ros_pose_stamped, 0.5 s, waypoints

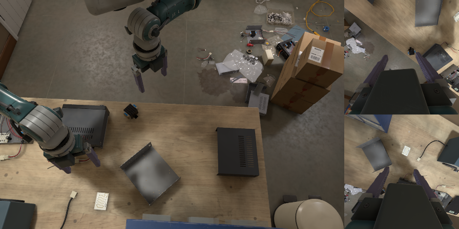R 310 -328 289, 12 -9 -99, -47 -88 2, 70. L 241 -12 315, 0 0 -100, 0 -100 0, 80. Camera 582 -228 935, -31 27 -91, 67 74 -1
right_pose: {position: {x: 0.3101, y: -0.3279, z: 0.2886}, orientation: {x: 0.967, y: -0.242, z: 0.072, w: 0.029}}
right_gripper: {position: 0.0700}
left_pose: {position: {x: 0.2412, y: -0.0121, z: 0.3149}, orientation: {x: 1.000, y: 0.000, z: 0.000, w: 0.000}}
left_gripper: {position: 0.0800}

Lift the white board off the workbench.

right_pose: {position: {x: 0.3483, y: -0.3860, z: 0.2740}, orientation: {x: 0.910, y: -0.393, z: 0.119, w: 0.051}}
left_pose: {position: {x: 0.2413, y: -0.0122, z: 0.3120}, orientation: {x: 1.000, y: 0.000, z: 0.000, w: 0.000}}
